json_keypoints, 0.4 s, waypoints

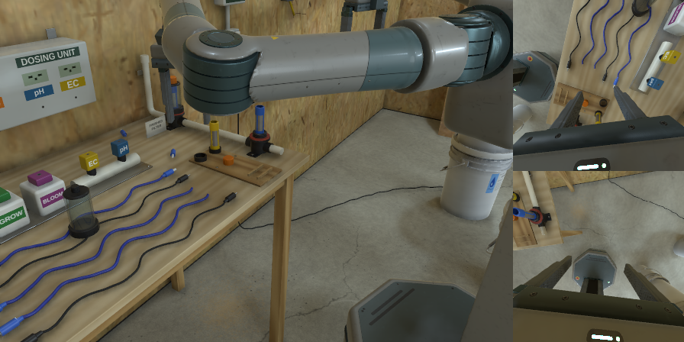R 442 13 1036, 0 0 -100, 0 -100 0, 128. L 508 534 950, 0 -1 -100, 71 71 -1, 74. Base. Camera -275 974 1294, 68 -56 -48, -63 -78 1
{"right": {"points": [442.3, 12.9, 1156.5, 442.1, 86.7, 1036.3, 442.2, -61.3, 1036.6]}, "left": {"points": [508.1, 534.9, 1069.7, 541.1, 566.8, 949.3, 474.9, 500.5, 950.1]}, "base": [0.0, 0.0, 0.000]}

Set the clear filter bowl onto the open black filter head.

{"right": {"points": [442.0, 13.0, 1156.7, 441.9, 86.8, 1036.6, 442.0, -61.2, 1036.8]}, "left": {"points": [485.9, 696.6, 1061.9, 499.2, 742.0, 942.1, 473.7, 651.8, 941.7]}}
